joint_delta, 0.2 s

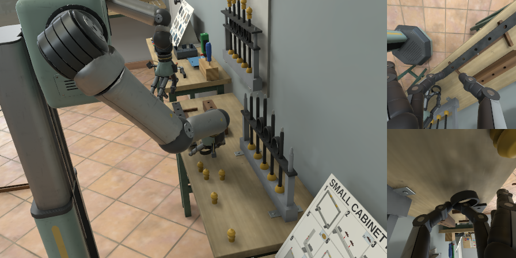R joints 31 -8 -62 54 -38 -31 -72, 448 254 828, 8 57 -82, -99 14 -1, 0, tips 0 -7 144, 23 90 139, 0 8 145, -23 88 140. L joints 102 93 -124 121 -71 -12 -19, 320 465 1000, 0 1 -100, 71 71 0, 27, tips 0 24 145, 23 -102 129, 0 -22 147, -23 -102 129. Torso joints 910. Base. Camera 178 -1009 1618, 14 87 -48, 98 -20 -8

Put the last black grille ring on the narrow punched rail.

R494503518524485477502500t500528482i500495504m500460470r500495503 L500500500500500500499501t500500500i500500500m500500500r500500501 B500500500
